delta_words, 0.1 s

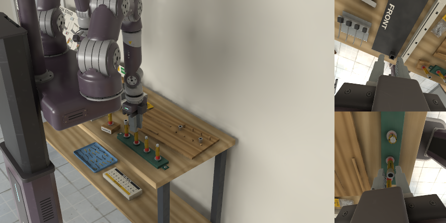R -123 901 1381, 0 100 0, -58 0 -81, 24. L -351 767 1735, 0 100 0, 83 0 -55, 27. Base. Camera 1749, 0 52 86, 100 0 0

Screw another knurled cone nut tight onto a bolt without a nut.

R near 1 ccw 26 L right 0 B500500500
